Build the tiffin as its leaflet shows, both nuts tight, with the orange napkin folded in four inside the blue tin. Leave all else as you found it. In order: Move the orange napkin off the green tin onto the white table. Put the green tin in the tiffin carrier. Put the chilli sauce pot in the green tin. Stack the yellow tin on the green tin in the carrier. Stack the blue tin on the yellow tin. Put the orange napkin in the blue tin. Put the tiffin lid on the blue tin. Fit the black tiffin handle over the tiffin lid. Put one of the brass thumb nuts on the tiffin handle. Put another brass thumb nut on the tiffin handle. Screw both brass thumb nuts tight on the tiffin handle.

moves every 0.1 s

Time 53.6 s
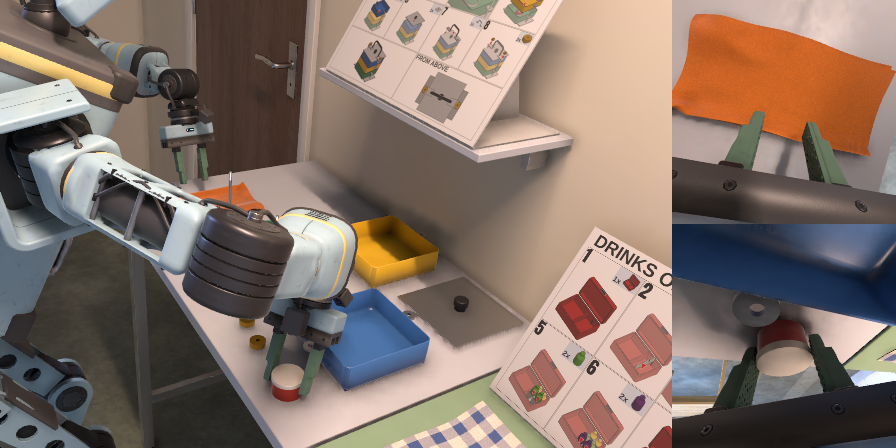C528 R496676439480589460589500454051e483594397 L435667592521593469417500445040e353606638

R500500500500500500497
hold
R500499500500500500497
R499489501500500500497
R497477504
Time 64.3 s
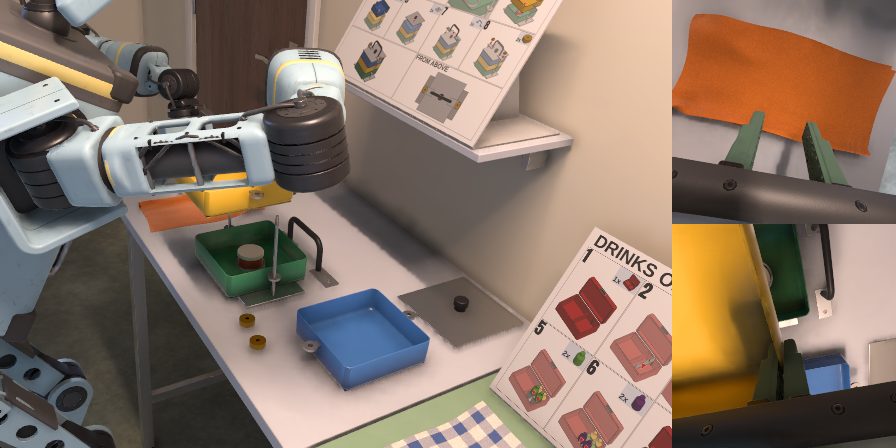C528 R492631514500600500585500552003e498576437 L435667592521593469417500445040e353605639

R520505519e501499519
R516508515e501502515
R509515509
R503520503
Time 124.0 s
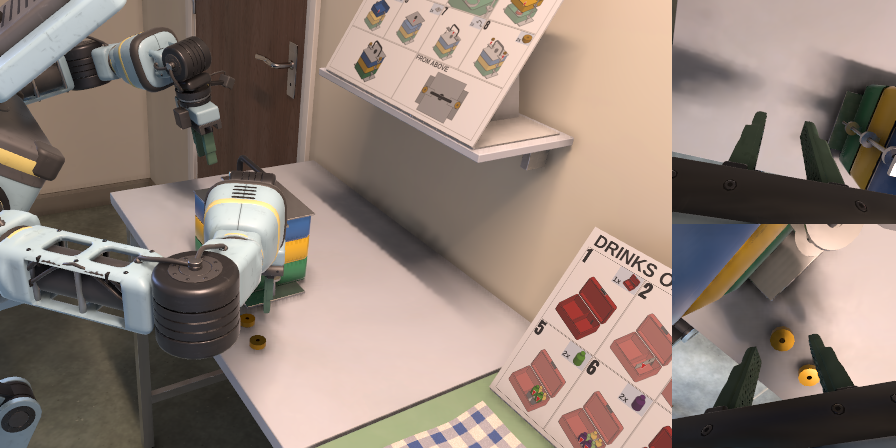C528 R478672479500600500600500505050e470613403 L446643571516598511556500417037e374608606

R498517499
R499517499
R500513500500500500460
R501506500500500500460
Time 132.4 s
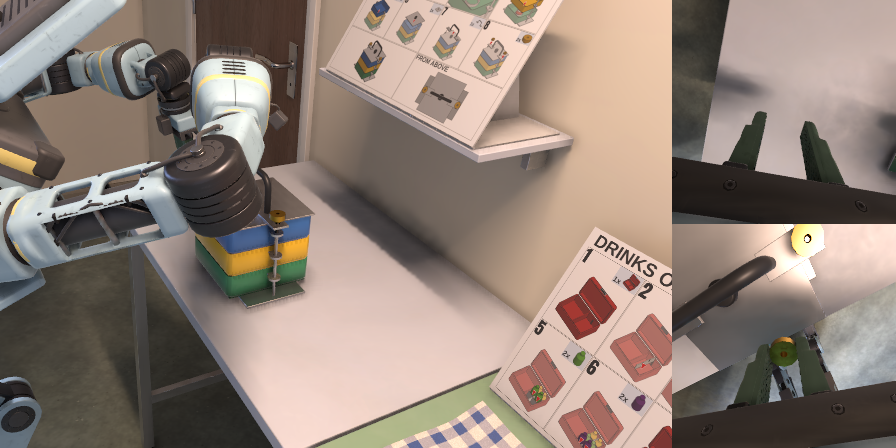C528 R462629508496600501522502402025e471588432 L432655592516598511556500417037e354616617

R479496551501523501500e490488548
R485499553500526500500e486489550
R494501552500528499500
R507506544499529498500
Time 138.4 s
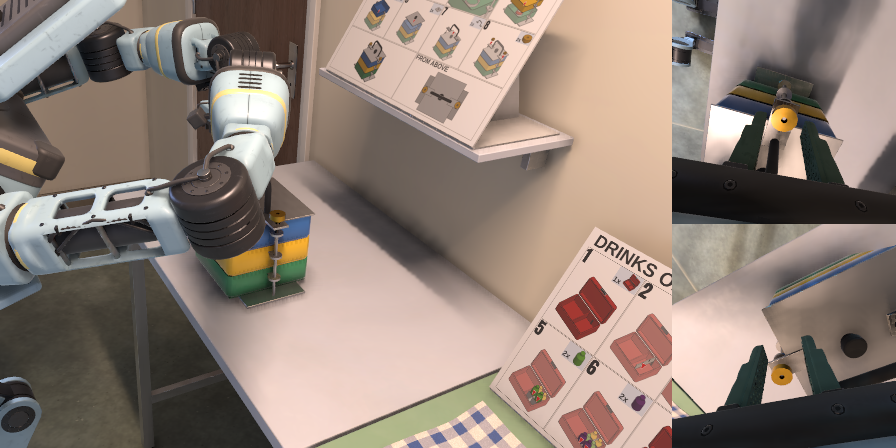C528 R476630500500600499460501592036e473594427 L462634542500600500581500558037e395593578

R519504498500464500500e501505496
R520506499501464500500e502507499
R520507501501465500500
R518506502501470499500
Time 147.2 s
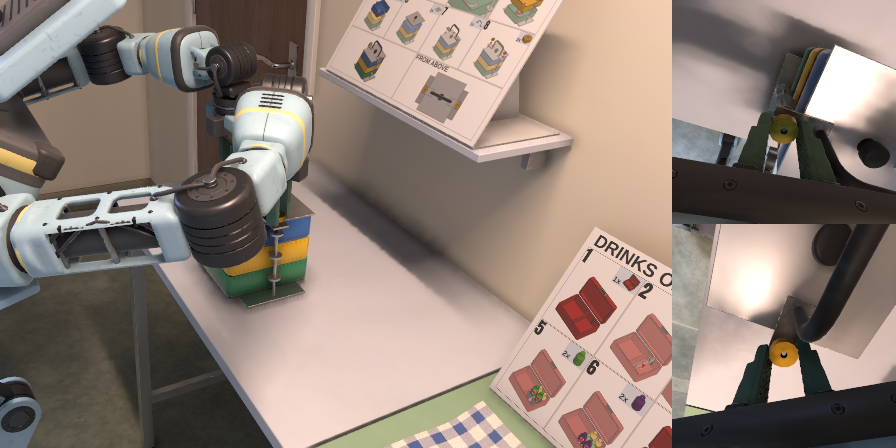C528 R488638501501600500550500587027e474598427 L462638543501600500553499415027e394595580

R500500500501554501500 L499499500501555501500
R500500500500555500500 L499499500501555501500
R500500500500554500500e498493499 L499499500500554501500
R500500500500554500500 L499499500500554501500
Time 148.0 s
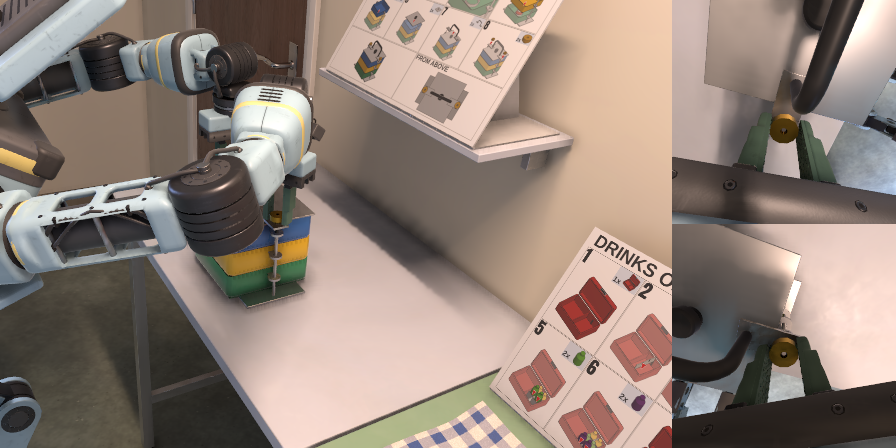C528 R487639501500600500584500445027e472594426 L462638543500600500412500452027e395598580

R500500500500554500500 L499499500500554501500
R500500500501554501500e498493499 L499499501500554501500
R500500500501554501500 L499499500500554501500
R500500500500554500500 L499499500500554501500
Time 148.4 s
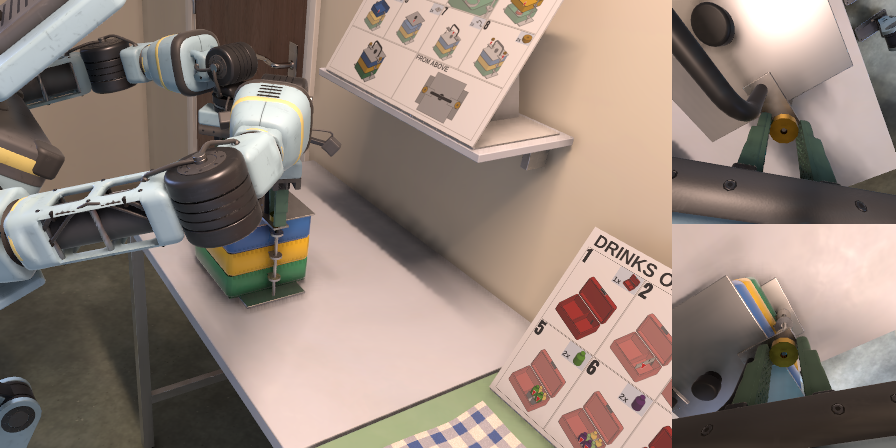C528 R487639501500600500518500402027e472591426 L462638543500600500405500531027e396600580

R500500500500555500500e497492500 L499499500500555501500
R500500500501554500500 L499499500500554501500
R500499500501554500500 L499499500501554501500
R500499500501554501500e497492499 L499499500501554501500
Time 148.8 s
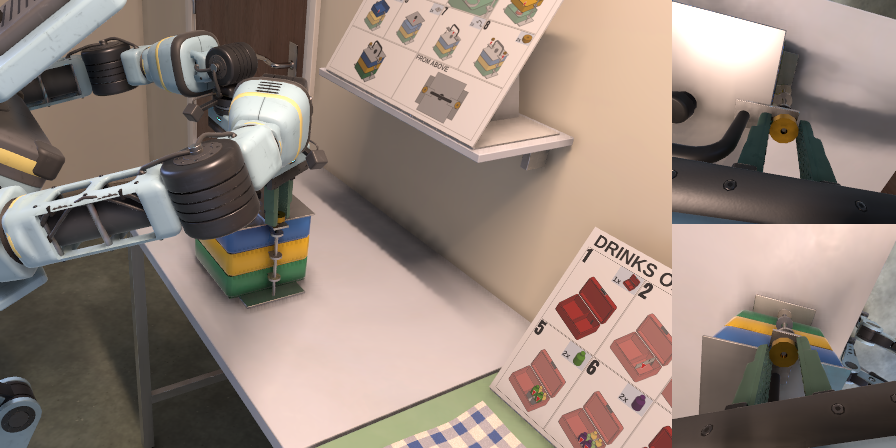C528 R487639501500600500440500420027e471588426 L462638543500600500457500590027e396601580

R500499500501554500500 L499499500500555501500
R500499500500554500500 L499499500500554501500
R500499500500551500500e497493500 L499499500500550500500
R500499500500532500500 L500499500500531500500
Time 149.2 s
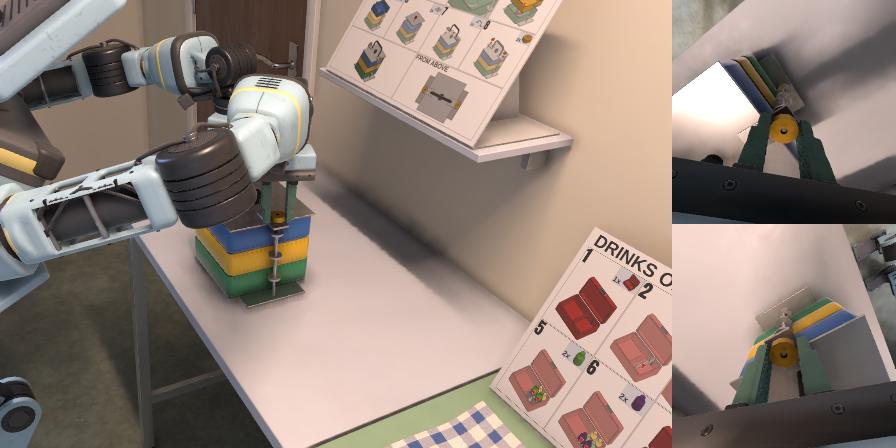C528 R487639501500600500402500482027e469585427 L462638543501600500530500595027e396602580

L499499500500512500500
hold
hold
R500499500500500500510 L499499500500499500510
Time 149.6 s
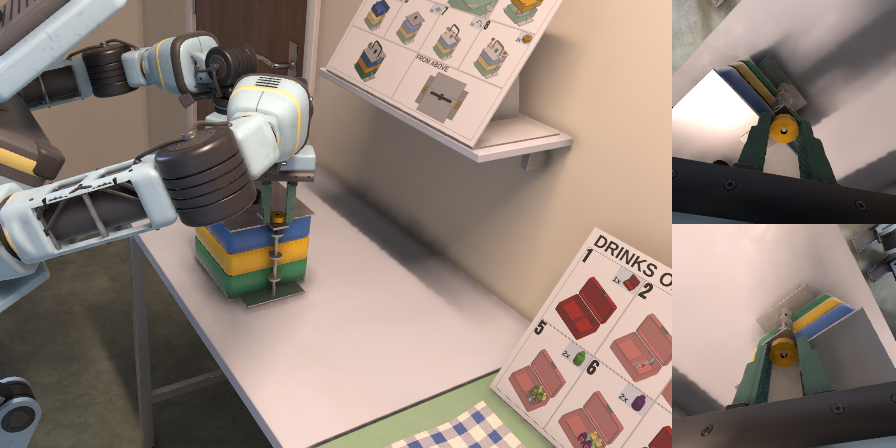C528 R487639501500600500401500486027e469584427 L462638543501600500535500594027e396602580

R500499500500496500506 L499499500500495500506
R500499500500477500500 L500499500500477500500
R500499500500457500500e502505499 L500500500500457500500e499494499
R500499500500448500500 L500500500500448500500
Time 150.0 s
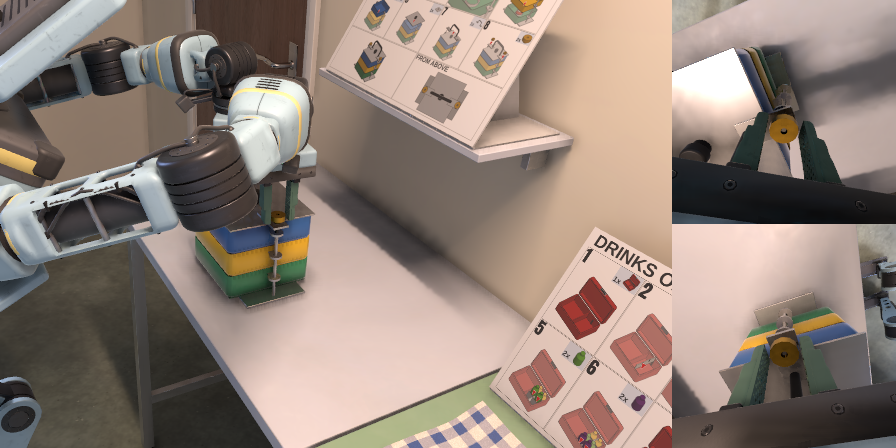C528 R488638501500600500416500446033e470586426 L461638543500600500492500600033e396601580

R500500499500446500500 L500500500500446500500
R500501500500446499500e502506498 L500500500500446500500
R500501500499446499500 L500500500500446499500
R499500500499445499500 L500500500500445499500
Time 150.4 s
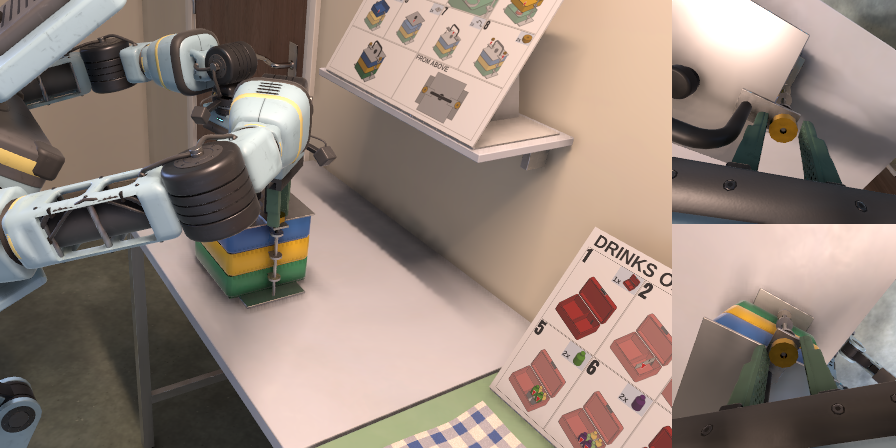C528 R487638501501600500482500402033e471589426 L461638543501600500422500563033e396600580

R500500500500446500500e502506499 L500500501500446500500
R500500500500446500500 L501500500500446500500
R500500500499446500500 L500500499500446499500
R500500500499446499500e502506501 L500500500500446499500
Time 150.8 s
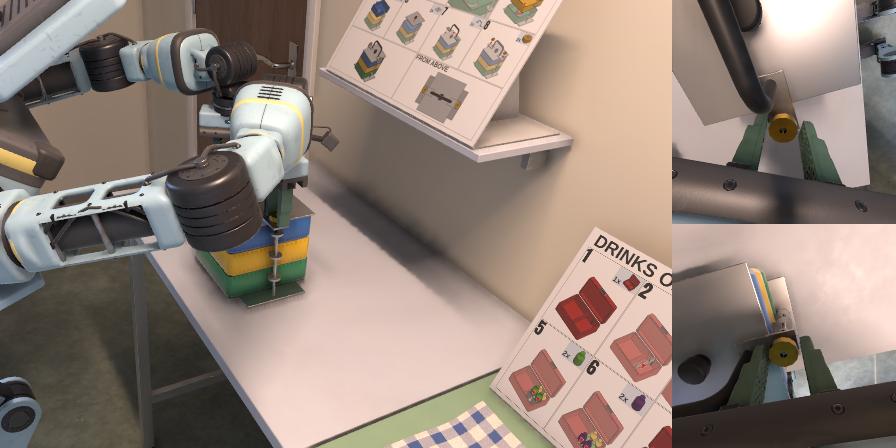C528 R487639501500600500559500419033e472592426 L461638543500600500401500486033e395599580

R500500500500446499500 L500500501500446499500
R500500500500446500500e501504500 L500500500500446499500
R500501500499446500500 L500500500500446500500
R500500500499446499500 L500500500499446500500
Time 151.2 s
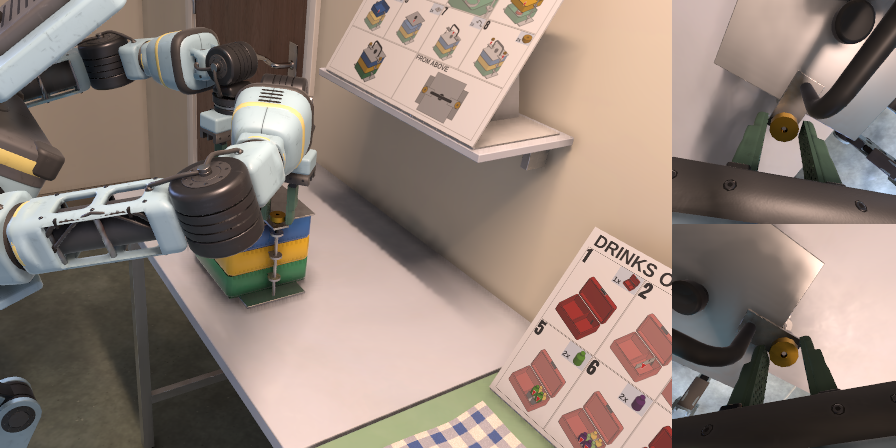C528 R487638501500600500599500487033e473594426 L461638543500600500442500419033e395598580

R500500500500446499500e501503500 L500500500500446499500
R500500500500445500500 L500500500500445499500
R500500500500446500500 L500499500500446499500
R500501500500446499500e501504500 L500500500500446500500
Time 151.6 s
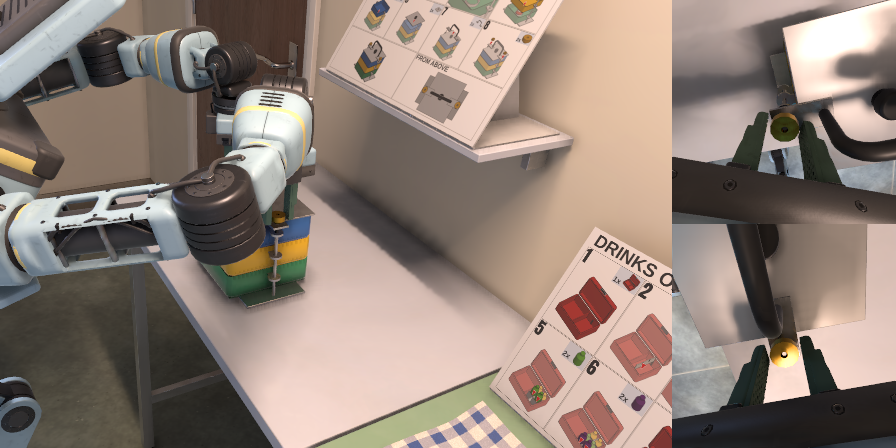C528 R487639501500600500577500563033e473597427 L461638543501600500519500402033e395596580

R500500500500446499500 L500500500500446500500e497492499
R500499500499445499500 L500500500500445500500
R500500500499446499500 L500499500500446499500
R500500500500446500500e501504500 L500500500500446499500
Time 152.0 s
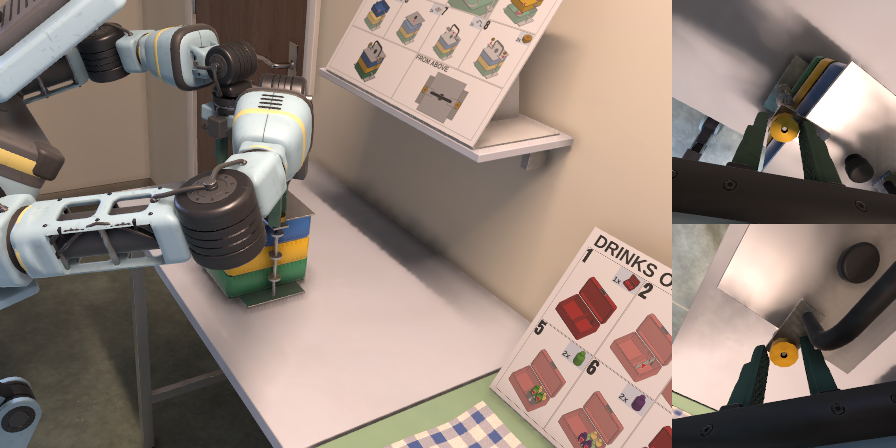C528 R487639501500600500507500600033e474599427 L461638543501600501585500447033e394593580

R500500500500446500500 L500500500500446500500
R500500500500446499500 L500500499499446500500
R500501500500446499500e501504502 L500501500500446499500
R500500500500446500500 L500500501500446499500
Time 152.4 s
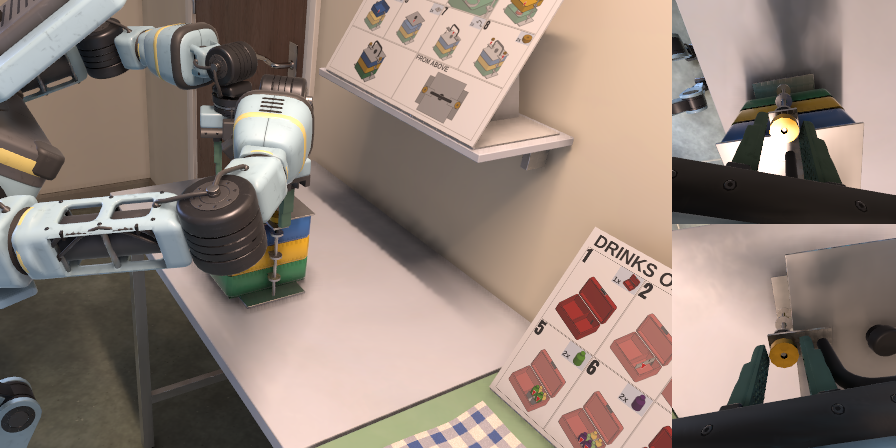C528 R487639501500600500432500573033e474600427 L461638543501600501597499525033e393591579

R500499500500450500467e500500501 L500500500500450500467
R500500500500468499500 L500500500500468500500
R500501500500492499500 L500501500500492500500
R500501500500521500500 L500501500500521500500
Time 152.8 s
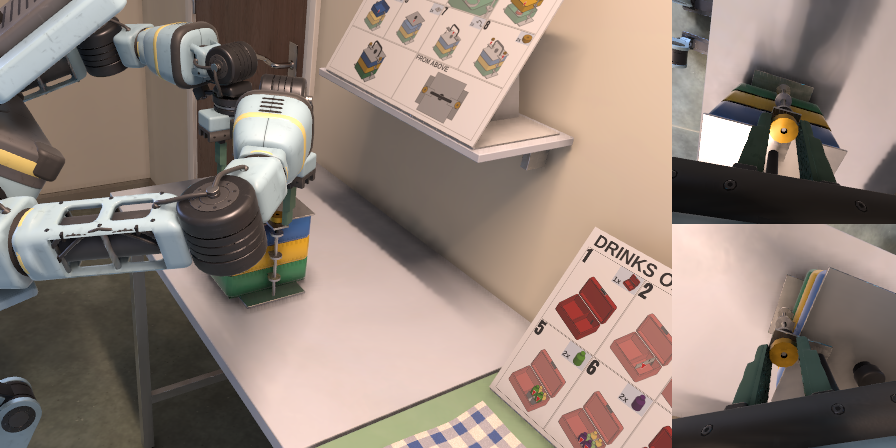C528 R487639501501600500412500548027e474601427 L462638543500600500584499555026e393590579

R500501500500544501500 L500501500500544500500
R500501500500553501500e499495499 L500501500500553501500
R500501500500554501500 L500501500500554501500
R500501500500554501500 L499501500500554501500
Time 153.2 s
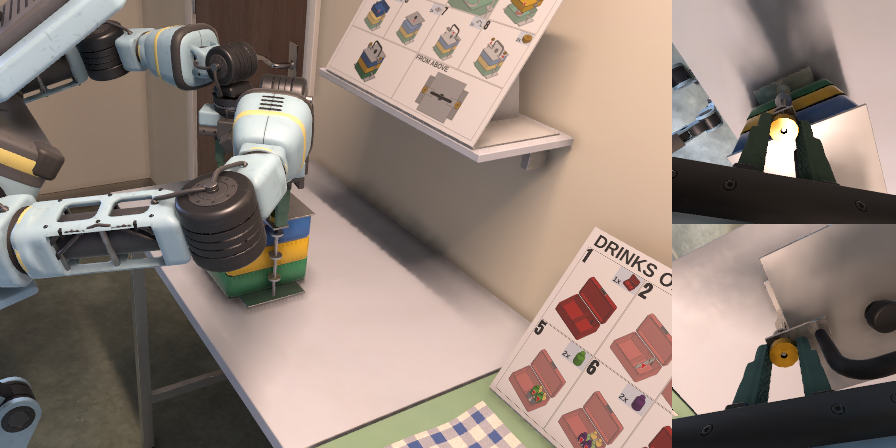C528 R487639501500600500471500596027e474599427 L462638543501600500598499480026e394592580

R500501500500554501500e499496499 L499501500500554501500
R500501500500554500500 L499501500500555501500
R500500500500555500500 L499501500500555501500
R500500500501554500500e499495499 L499501500500554501500
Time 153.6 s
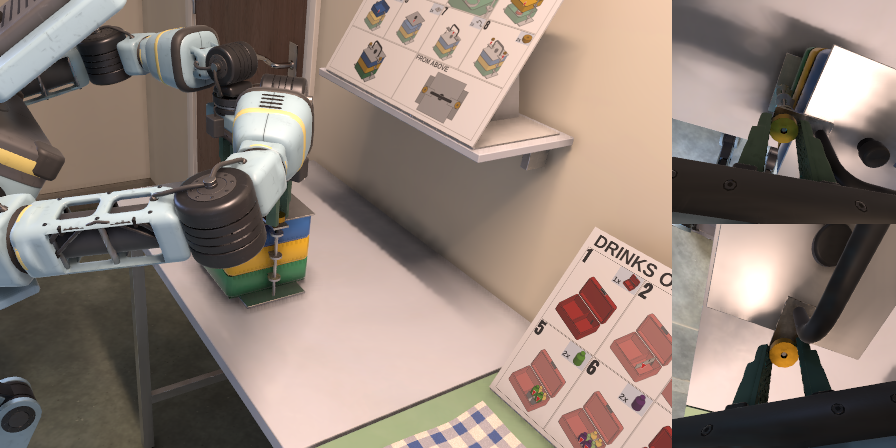C528 R487639501500600500550500587027e474598427 L462638543501600500553499415026e394595580

R500500500501554500500 L499501500501554501500
R500500500501554500500 L499501500501554501500
R500500500500554501500e499496500 L499501500500554501500
R500500500500555501500 L499501500500555501500
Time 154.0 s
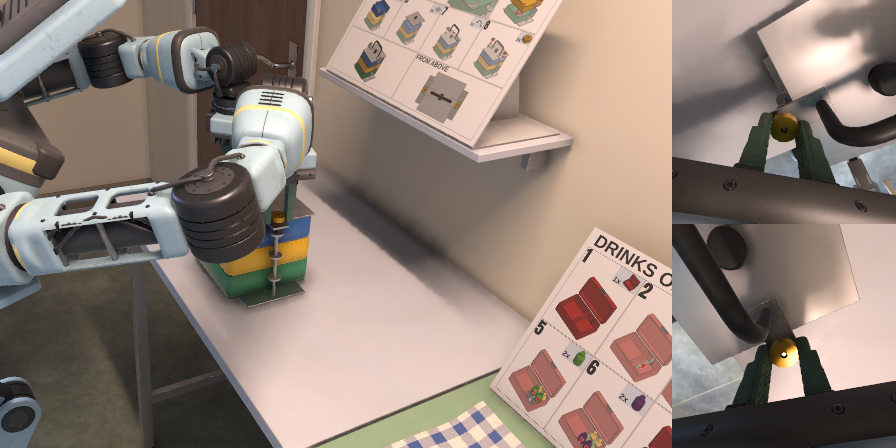C528 R487639501500600500597500523027e473596427 L462638543500600500475500403026e395597580

R500500500500554500500e498493499 L500501500500554500500
R500500500501554500500 L500501500500554500500
R500500500501554500500e498493499 L500501500500554500500
R500500500500555501500 L500500500500555501500
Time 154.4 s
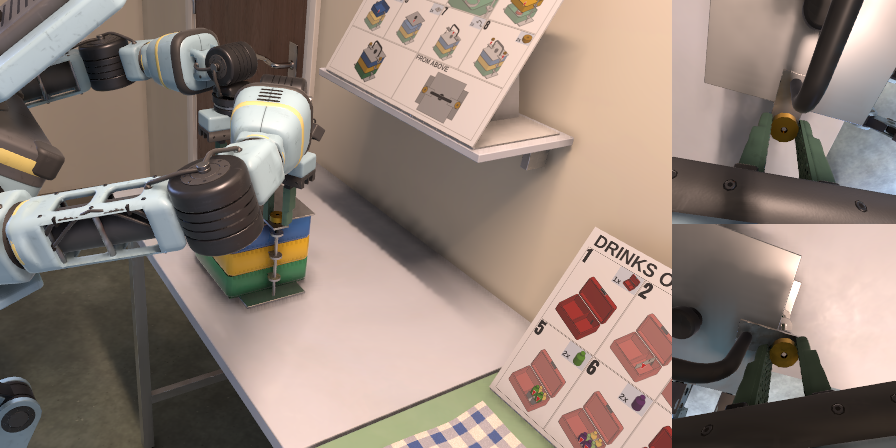C528 R487639501501600500584499445026e472593426 L462638543501600500412500452025e395598580

R500500500500554501500 L499500500500554501500
R500500500501554501500e498494499 L499500500500554501500
R500500500501554500500 L499500500500554501500
R500500500500554500500 L499500500500554501500
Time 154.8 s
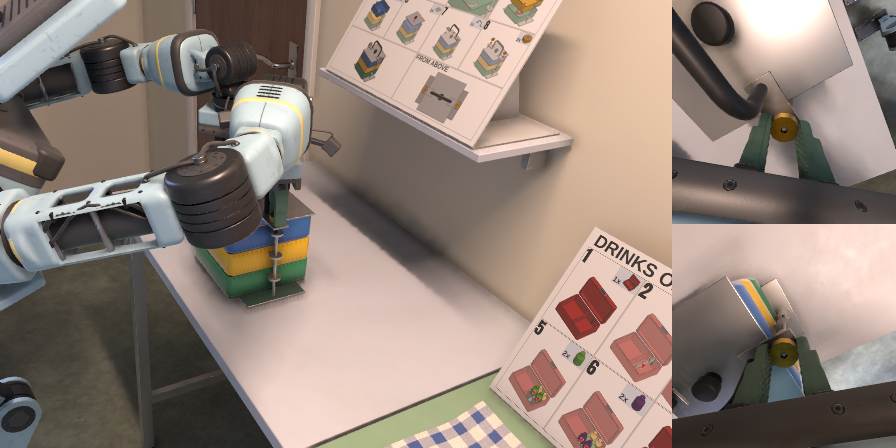C528 R487639501501600500518500402026e472591426 L462638543501600500405501531025e396600580

R500500500500554501500e498493500 L499500500501554501500
R500500500501554501500 L499500500501554501500
R499500500501554500500 L499500500501555501500
R499500500501554500500e497492500 L499500500501554501500
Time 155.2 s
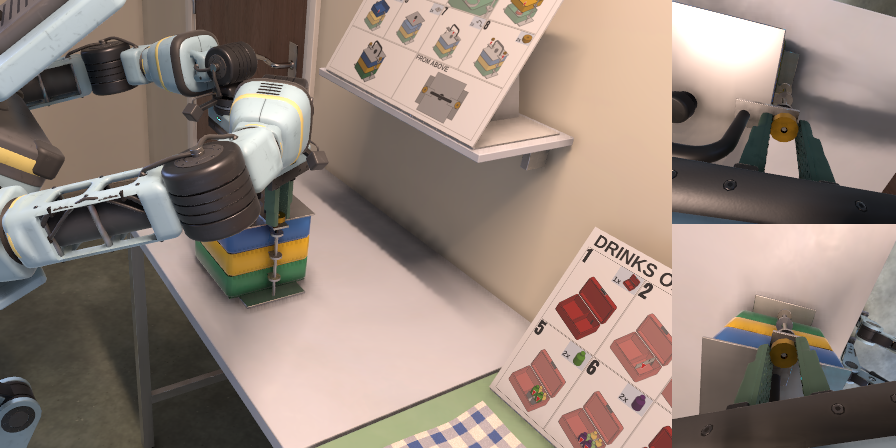C528 R488639501500600500441500420025e471589426 L462638543501600500458501591025e396601581

R499500500501554500500 L499500500501554501500
R500499501501555500500 L499500500501555501500
R500499501501551500500e497492500 L499500500501551501500
R500499501501531500500 L499500500501531501500
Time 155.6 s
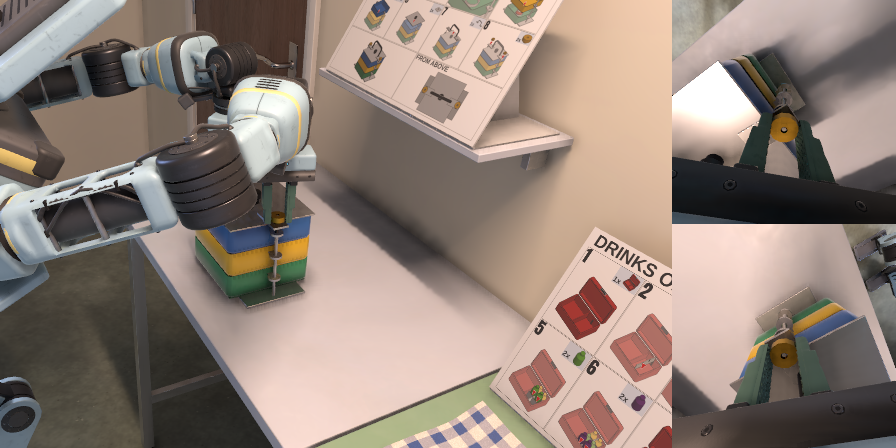C528 R487639501500600500402500482025e470585426 L462638543501600499531500595025e396602580

R500499501501511500500
hold
hold
R500499501501499500510 L499500500501500500510
